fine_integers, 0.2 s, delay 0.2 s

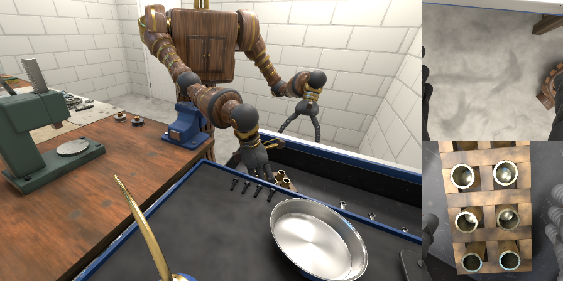R 707 43 874, 5 33 -94, 99 -14 0, 116, tips 0 -67 145, 23 66 147, 0 66 147, -23 66 147. L 528 324 911, 30 -30 -91, -70 -71 0, 126, tips 0 76 145, 23 -74 147, 0 -74 147, -23 -74 147. Camera 1118 -248 1299, -82 25 -51, 27 96 3
70661,4332,87418,-21827,-19043,-3721,11557,0,-6741,14506,2303,6580,14661,0,6586,14665,-2303,6567,14673,52771,32414,91107,26977,-11107,5925,12610,0,7574,14486,2303,-7408,14654,0,-7408,14654,-2303,-7408,14654

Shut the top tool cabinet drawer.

70792,4045,96183,-21714,-18842,-3992,11538,0,-6727,14515,2303,6526,14653,0,6616,14651,-2303,6520,14666,52758,32397,91108,26978,-11107,5931,12610,0,7576,14485,2303,-7410,14652,0,-7410,14652,-2303,-7410,14652
